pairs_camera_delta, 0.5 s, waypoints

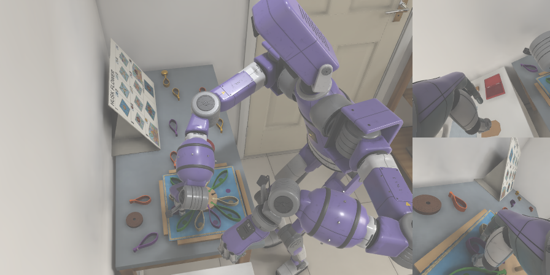R -93 239 1256, -1 68 74, -42 -67 61, 16, tips 15 25 124, 15 68 125, 7 45 63, -10 43 56. L 74 289 937, 1 68 73, 90 -32 29, 20, tips 15 -22 124, 15 -71 125, 7 -43 74, -10 -40 66. Base. Camera 1106, -1 -68 -74

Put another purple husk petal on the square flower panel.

R: position x=+0 y=+0 z=+0 rotation rx=+0.1 ry=-0.1 rz=+0.0 grip=+4 thumb thumb_x=+0 thumb_y=-3 thumb_z=+0 index index_x=+0 index_y=+2 index_z=+0 middle middle_x=+0 middle_y=+0 middle_z=+0 ring ring_x=+0 ring_y=+0 ring_z=+0 | L: position x=+0 y=+0 z=+0 grip=-1 thumb thumb_x=+0 thumb_y=+0 thumb_z=+0 index index_x=+0 index_y=+0 index_z=+0 middle middle_x=+0 middle_y=+0 middle_z=+0 ring ring_x=+0 ring_y=+0 ring_z=+0
